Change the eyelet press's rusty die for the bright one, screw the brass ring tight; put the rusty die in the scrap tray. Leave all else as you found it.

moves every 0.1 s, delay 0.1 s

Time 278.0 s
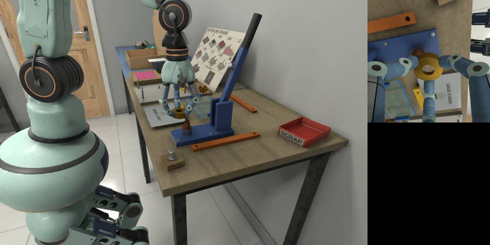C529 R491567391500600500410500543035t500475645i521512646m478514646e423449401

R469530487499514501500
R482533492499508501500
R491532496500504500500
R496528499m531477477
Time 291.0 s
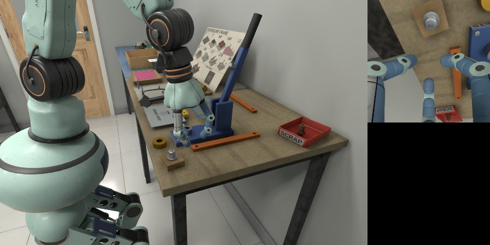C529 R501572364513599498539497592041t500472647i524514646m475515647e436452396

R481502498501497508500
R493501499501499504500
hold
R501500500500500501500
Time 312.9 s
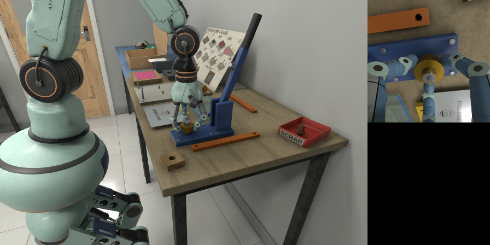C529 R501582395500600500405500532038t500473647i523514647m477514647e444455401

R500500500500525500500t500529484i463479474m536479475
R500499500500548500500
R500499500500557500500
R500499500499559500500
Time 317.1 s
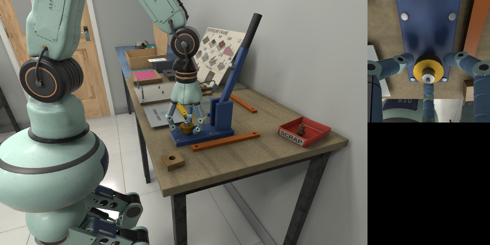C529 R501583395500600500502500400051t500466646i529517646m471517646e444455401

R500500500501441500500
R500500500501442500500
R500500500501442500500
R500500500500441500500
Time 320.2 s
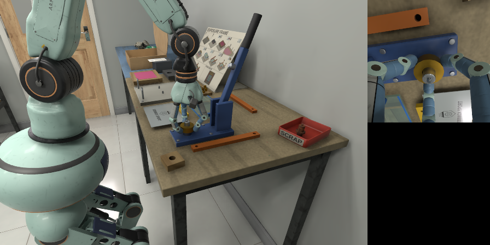C529 R501583395500600500406500533038t500473646i523513646m477513647e444455401

Rt500529484i464480474m536479474
R500499500500504500500t500528485i465480476m535480475
R500499500500524500500
R500499500500547500500t500527486
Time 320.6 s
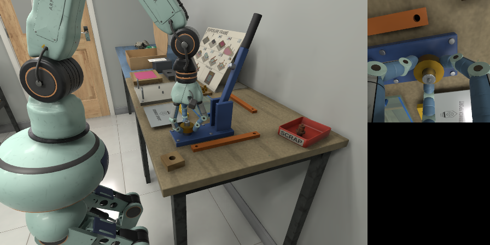C529 R501583395500600500408500539036t500474645i522513646m478513646e444455401

R500499500500558500500
R500499500500559500500
R500499500500561500500
R500499500499561500500
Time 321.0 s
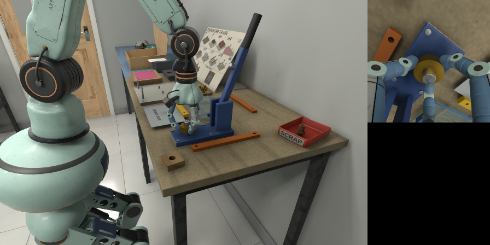C529 R501583395500600500480500598036t500474645i523513646m478513646e444455401

R500499500499560500500
R500499500500560500500
R500499500500561500500
R500499500500560500500
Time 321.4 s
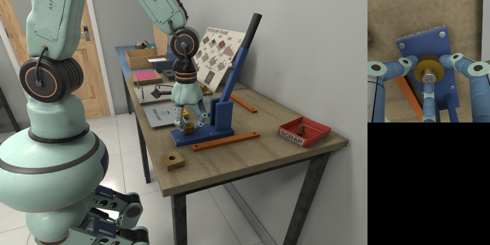C529 R501583395500600500563500578036t500474645i523513646m478514646e444455401

R500499500500561500500
R500499500500560501500
R500499500499560501500i465481476m534479476
R500499500499560500500
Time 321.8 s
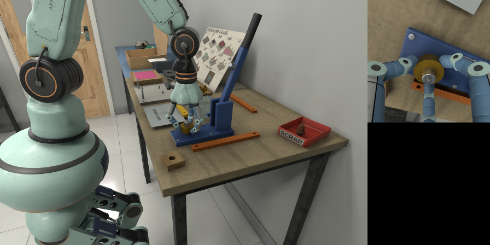C529 R501583395500600500600500499036t500474645i523512646m478513646e444455401

R500499500499561500500
R500499500500561500500
R500499500500559500500
R500499500499560500500
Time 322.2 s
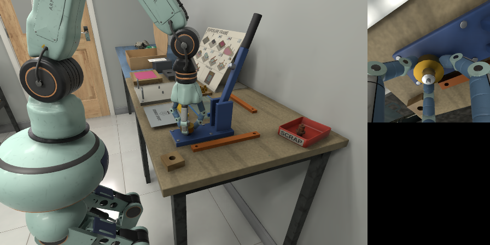C529 R501583396500600500561500421036t500474645i522513646m478513646e444455401

R500499500499560500500
R500499500500561500500
R500499500500560500500
R500499500500560501500
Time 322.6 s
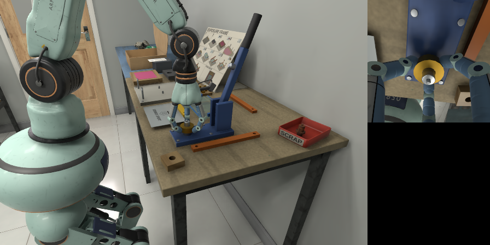C529 R501583396500600500477500403036t500474645i522513646m478513646e444455401

R500499500500560501500
R500499500499559500500
R500499500499560500500
R500499500500557500500
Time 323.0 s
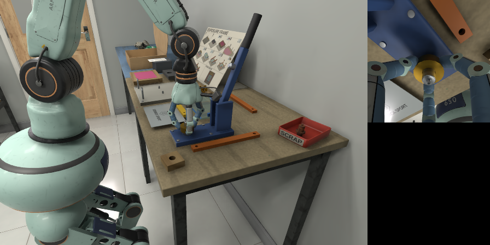C529 R501583396500600500415500448036t500474645i522513646m478513646e444455401

R500499500500536500500
hold
hold
Ri465482476m534479476
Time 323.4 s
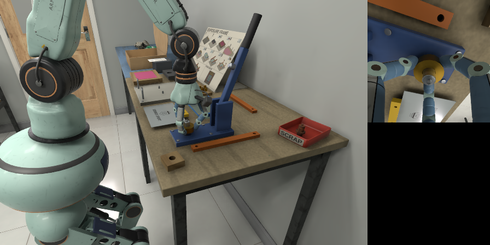C529 R501583395500600500401500488036t500474645i522513646m478513646e444455401

hold
hold
R500498500
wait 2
Rt500514494i480490491m519488491
R500498500500498500500t500499500i499500500m501500500
R500498500500492500500t500498500i502501500m498501500
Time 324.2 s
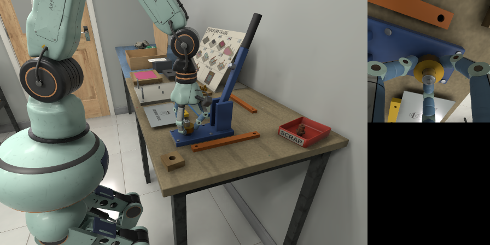C529 R501583395500600500401500486037t500474645i522514646m476513646e444455401

R500498500500484500500t500496500i504502500m497502500
R500499500501467500500t500497500
R499500500501450500500
R499500500500443500500
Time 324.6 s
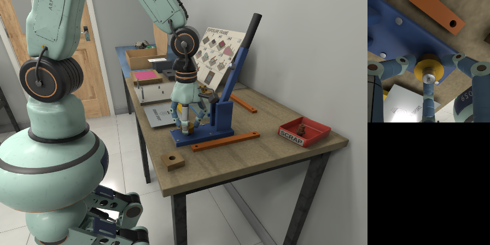C529 R501583395500600500418500443045t500470646i526516646m474515646e444455401

R500500500500441500500t500499500i502501500m498501500
R500500500500442500500t500498501
R500500500501441500500t500498501i502501500m498501500
R500500500501443500500t500498501m499501500
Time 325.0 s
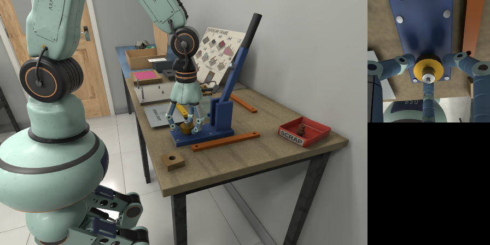C529 R501583396500600500491500400048t500468646i528517646m472516646e444455401

R500500500500441500500m499501500
R500500500500441500500t500499500
R500500500501442500500
R500500500501442500500
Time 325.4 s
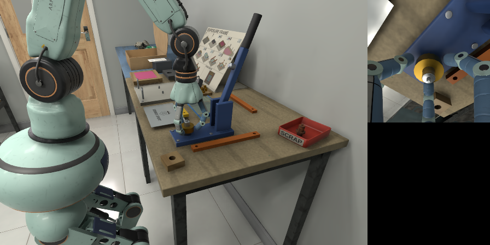C529 R501583396500600500571500430050t500467647i528517646m471517647e444455401

R500500500500442500500
R500500500500441500500
R500500500500445500500
R500500500500465500500
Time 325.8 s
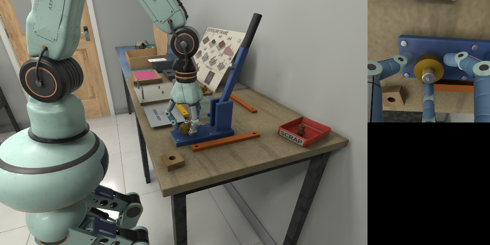C529 R501583395500600500600500507051t500467647i528517646m471517647e444455401

hold
hold
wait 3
R500501500
hold
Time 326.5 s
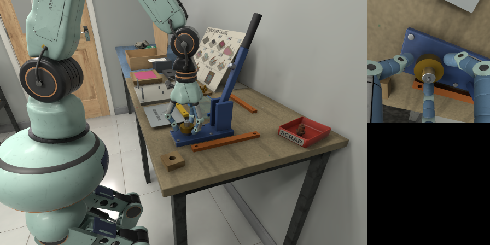C529 R501583396500600500598500517051t500467647i528517646m471517647e444455401

R500501500
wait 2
Rt500505500i497498500m504498500
hold
Rt500505500m504498500
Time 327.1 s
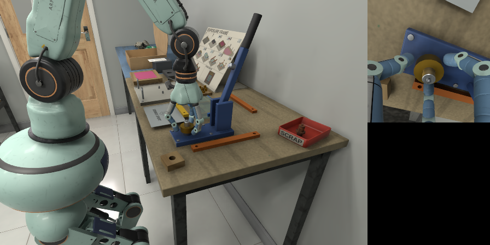C529 R501583396500600500599500517045t500470647i527516646m473516647e444455401

Rt500505500i497498500m504498500
Rt500505500i497498500m504498500
Rt500499500m504497500
Rt500501499i500499500m501499499
Rt500513495i486492494m515491493
Rt500525489i473484485m528484484
Rt500532483i464480475m536479474
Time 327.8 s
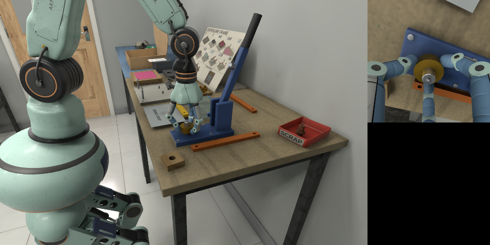C529 R501583395500600500599500517036t500474646i523513646m477513646e444455401

R500500500500503500500i466480476
R501499500500520500500m535479475
R501499500500539500500t500529484
R501499500500549500500
R501499500500551500500
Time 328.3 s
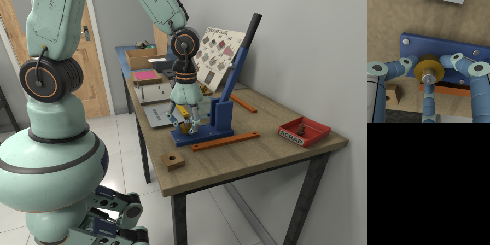C529 R501583395500600500598500479036t500475646i523513645m478514646e444455401

R500499500499550500500
R500499500499550500500
R501499500500550500500
R500499499500548500500
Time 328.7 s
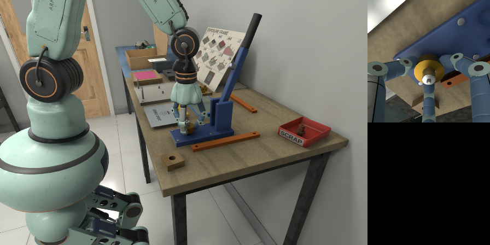C529 R501583396500600500565500424036t500475646i523513645m478514646e444455401

R500499499499537500500
R500499500499524500500
R501499500500519500500i464482476m533478476
R501499499500518500500
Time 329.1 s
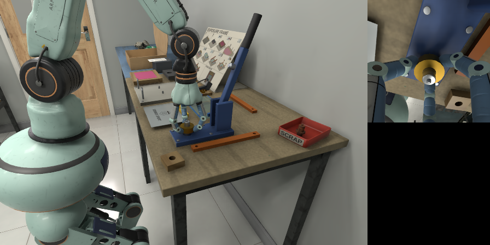C529 R501583396500600500512500401036t500475646i524512645m479515646e444455401

R501499499500518500500i464483476m532476476
R501499499499517500500
R501499499499513500500i463484476
R501499500500509500500
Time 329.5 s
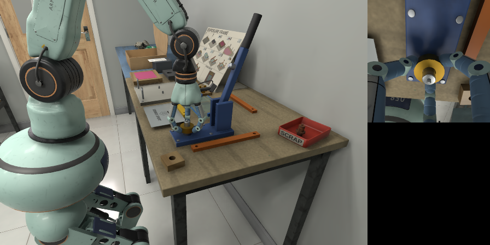C529 R501583396500600500489500401036t500475646i524511645m480515646e444455401

R501499499500507500500i462485476m531475476
R501499499500507500500
R501499499500506500500i462486476m530474476
R501499499500506500500
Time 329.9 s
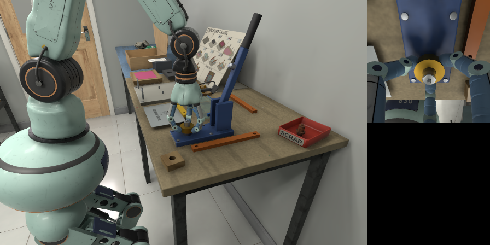C529 R501583396500600500479500402036t500475646i524511645m480515646e444455401

R500499499499507500500
R500499500499506500500
R500499500500506500500
R500499499500506500500
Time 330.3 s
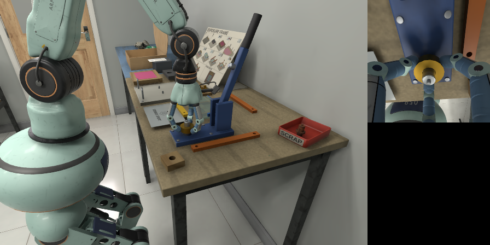C529 R501583396500600500470500405035t500475646i523513645m478513646e444455401

R500499499500506500500
R500499500500507500500
R500499499500512501500
R500499499500516501500
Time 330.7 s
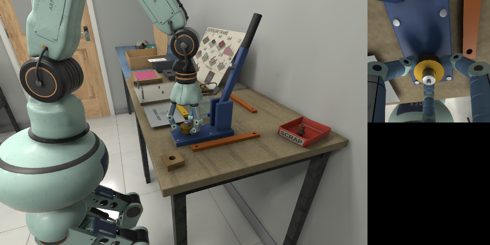C529 R501583396500600500460500408035t500475646i523513645m478514646e444455401

R500499500499518500500
R500499499499517500500
R500499499500514500500i463485476m531474475
R500499499500510500500
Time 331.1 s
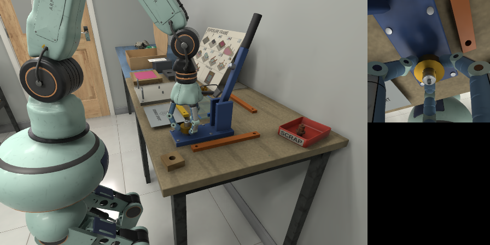C529 R501583396500600500440500420036t500475646i524511645m479515646e444455401

R500499499500508500500
R500499499500507500500i462487476m530472475
R500499499500507500500
R500499499500507500500
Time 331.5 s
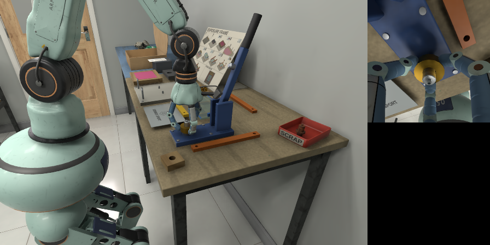C529 R501583396500600500433500426036t500475646i524511645m479515646e444455401

R500500500500499500500i461489476m529470475
hold
hold
hold
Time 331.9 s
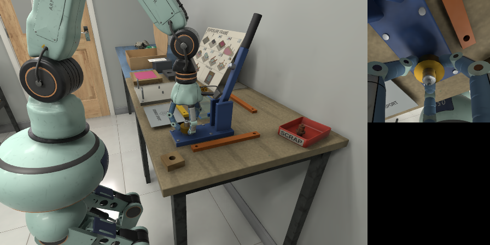C529 R501583396500600500434501425036t500475646i523512645m479515646e444455401

hold
R500500500500501500500t500523489i470487483m526478482
Rt500508497i488497496m509491496
R500499500t500499500i501500500m499500500
R500496500500502500500t500497500i502502500m497501500
R500486500t500495500i503503500m496502500
R500473500500501499500t500483500i514510500m484507500
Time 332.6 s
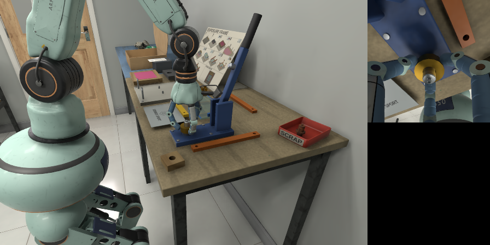C529 R501581396501600500433501426042t500471646i526513646m476517646e442454401

R499463500500500495500t500481500i516511500m480509499
R498456500500500489500t500485500i512509500m485506500
R497456500500500480500i506504500m493503500
R497456500499500472500
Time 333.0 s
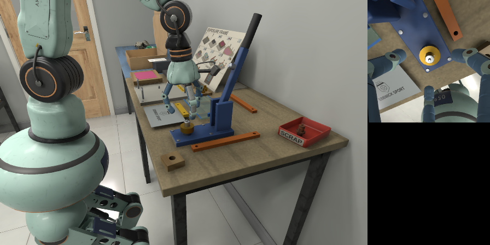C529 R501563396518598501434513426078t500453646i540523646m459524646e421449402

R497457500499500470500
R498459500500500472500
R499464499500500480500
R499473499500500490500
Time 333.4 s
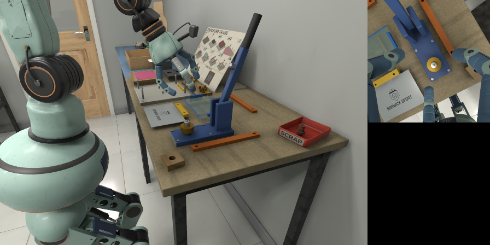C529 R501545396554584500444537426079t500453646i541523646m459524647e392449404

R501484500500500496500
hold
hold
hold
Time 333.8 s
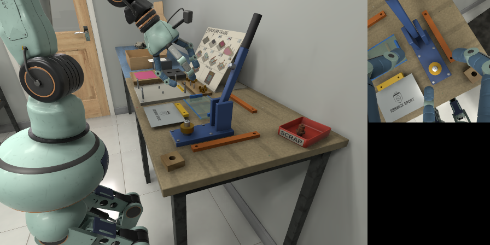C529 R501541396557582500445539426079t500453646i541523646m459524647e388450404

hold
hold
hold
hold
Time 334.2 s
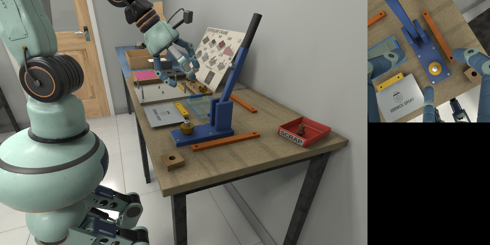C529 R501541396557582500445539426079t500453646i541523646m459524647e388450404

hold
hold
hold
hold
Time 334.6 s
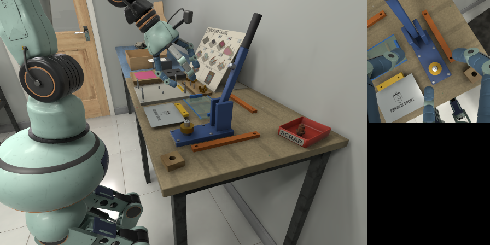C529 R501541396557582500445539426079t500453646i541523646m459524647e388450404

done
